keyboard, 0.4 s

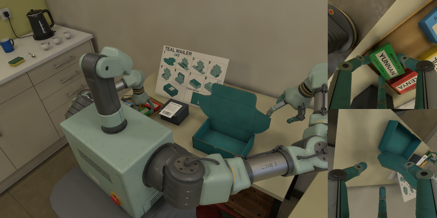R 386 701 780, -31 89 34, -67 -46 59, 80, tips 0 -48 147, 42 24 147, -42 24 147. L -215 919 1104, 0 100 0, -61 0 79, 64, tips 0 46 148, 31 -20 147, -31 -20 147. Base. Camera 951, -7 63 77, 99 11 0

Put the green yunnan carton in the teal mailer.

R> x1 L> d20 r69 s15 q1 x15
